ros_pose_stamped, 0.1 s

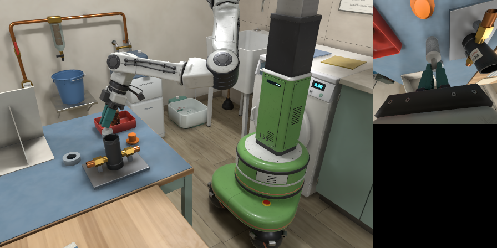R 831 -9 915, 48 -1 -88, 2 100 0, 12. Camera 1068 933 1415, -46 -75 -48, -85 53 -1
pose: {position: {x: 0.8310, y: -0.0092, z: 0.9152}, orientation: {x: 0.008, y: 0.969, z: -0.001, w: 0.246}}
gripper: {position: 0.0123}

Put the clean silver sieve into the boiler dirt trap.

pose: {position: {x: 0.8314, y: -0.0062, z: 0.9448}, orientation: {x: 0.002, y: 0.969, z: 0.000, w: 0.245}}
gripper: {position: 0.0000}
